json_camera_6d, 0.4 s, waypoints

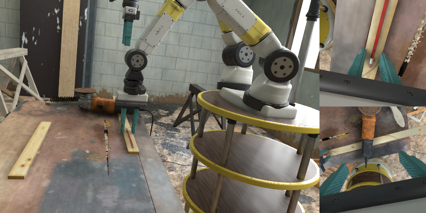R -146 -281 1217, -13 96 25, -20 -27 94, 110. L -119 86 1044, -13 96 25, -96 -7 -26, 30. Camera 380, 13 -96 -25
{"right": {"position": [-0.146, -0.281, 1.217], "rotation": [-0.970, -0.075, -0.230, -0.202, -0.272, 0.941], "gripper": 0.110}, "left": {"position": [-0.119, 0.086, 1.044], "rotation": [0.231, 0.278, -0.932, -0.964, -0.067, -0.259], "gripper": 0.030}}

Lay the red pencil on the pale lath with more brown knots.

{"right": {"position": [-0.146, -0.281, 1.217], "rotation": [-0.970, -0.076, -0.230, -0.202, -0.273, 0.941], "gripper": 0.110}, "left": {"position": [-0.117, 0.077, 1.042], "rotation": [0.231, 0.278, -0.932, -0.964, -0.067, -0.259], "gripper": 0.030}}
